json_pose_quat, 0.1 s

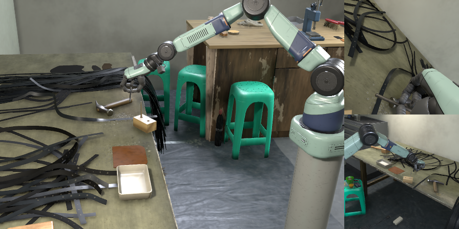R 678 -387 127, 16 -18 -97, 97 -14 19, 0, tips 18 37 106, 19 53 108, 7 44 67, -10 41 60, -21 40 55. Camera 1002 1201 767, -28 -87 -41, -96 29 3
{"arm": {"position": [0.678, -0.387, 0.127], "rotation": [0.122, 0.754, 0.645, 0.004], "gripper": 0.000, "thumb": [0.018, 0.037, 0.106], "index": [0.019, 0.053, 0.108], "middle": [0.007, 0.044, 0.067], "ring": [-0.010, 0.041, 0.060], "little": [-0.021, 0.040, 0.055]}}

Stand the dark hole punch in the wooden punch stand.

{"arm": {"position": [0.673, -0.377, 0.150], "rotation": [0.188, 0.716, 0.670, -0.063], "gripper": 0.001, "thumb": [0.018, 0.039, 0.105], "index": [0.019, 0.050, 0.107], "little": [-0.020, 0.040, 0.055]}}
